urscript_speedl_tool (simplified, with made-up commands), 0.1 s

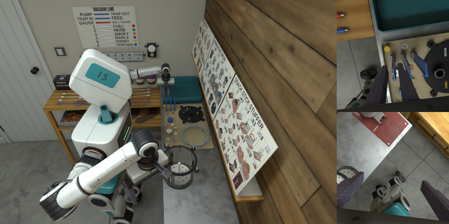R -67 702 378, 0 100 0, -81 0 -58, 128. L -25 1006 1343, 0 100 0, 100 0 5, 22. Base. Camera 1997, 0 66 75, 100 1 0

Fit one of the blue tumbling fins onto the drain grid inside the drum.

right: speedl(in_tool([0.000, 0.000, 0.000, 0.00, 0.00, 0.00]), a=5)
right: rq_move(0)
left: speedl(in_tool([-0.002, -0.002, 0.012, 0.00, 0.00, 0.00]), a=5)
left: rq_move(212)
set_base([0.000, 0.000, 0.00])
